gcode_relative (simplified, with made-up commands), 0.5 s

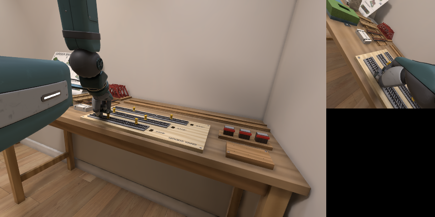R 95 452 14, 1 2 -100, 11 99 2, 0, tips 35 65 102, 20 42 63, 5 40 62. Base. Camera 280 -81 226, 6 96 -27, 100 -4 8

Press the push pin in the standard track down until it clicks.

G91 G1 X-0.2 Y0.5 Z18.6
M100 (middle) 0.7 0.3 1.7
M100 (base) -0.2 0.0 0.1
